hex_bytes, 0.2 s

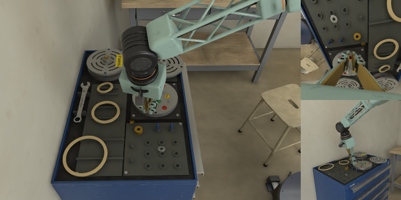R -7 700 593, 6 96 27, -96 -2 27, 8. Camera 763, 0 74 67, 100 0 0

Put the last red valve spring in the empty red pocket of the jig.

7AD8098047FFAF0818FFF
